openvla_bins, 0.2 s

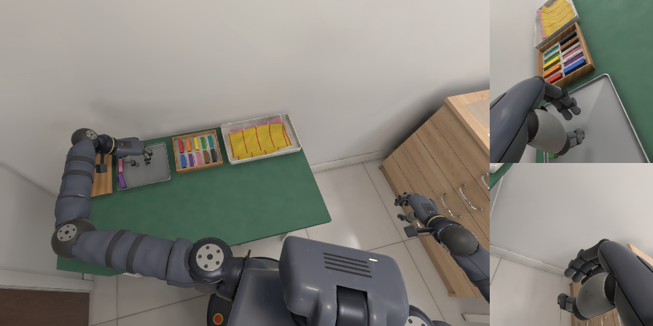R 524 158 859, -2 32 95, 6 -95 32, 25, tips 15 27 125, 21 67 125, 4 67 125, -12 67 121, -28 69 109. L -392 -2 966, -3 48 88, -91 35 -22, 19, tips 15 -30 124, 24 -64 125, 6 -64 125, -10 -40 66, -21 -39 60. Base. Camera 924, 3 -47 -88

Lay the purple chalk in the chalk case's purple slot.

128 128 128 128 128 128 66 128 128 128 128 128 128 128 128 128 128 128 128 128 128 128 106 142 121 129 125 122 51 128 128 128 128 128 128 128 128 128 128 128 128 128 128 128 128 128 128
